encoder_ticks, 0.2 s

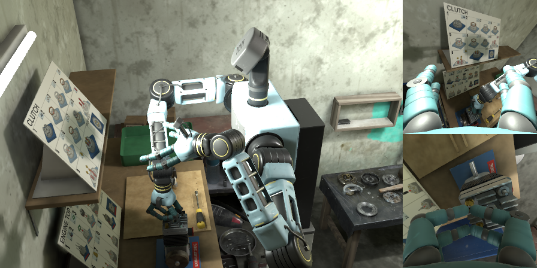R joints 93 9 -116 98 87 -60 -63, 389 40 205, 4 8 -100, -89 45 0, 1, tips 19 -9 108, 19 8 108, -19 6 108, -19 -7 108. L joints 10 70 41 143 -80 68 -58, 384 204 640, 74 -59 -32, -54 -81 24, 112, tips 19 66 131, 19 -66 131, -19 -66 131, -19 66 131. Torso joints 866. Base. Camera 399 1167 1305, -11 -83 -55, -99 16 -3
3105,2149,732,3165,3034,1366,1332,1,19,-9,108,19,8,108,-19,6,108,-19,-7,108,2167,2845,2516,3680,1140,2820,1389,112,19,66,131,19,-66,131,-19,-66,131,-19,66,131,866,0,0,2048

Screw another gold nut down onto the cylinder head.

3106,2147,725,3168,2993,1344,1804,0,19,-8,108,19,3,106,-19,2,106,-19,-3,106,2165,2842,2517,3682,1138,2821,1389,112,19,66,131,19,-66,131,-19,-66,131,-19,66,131,867,0,0,2048
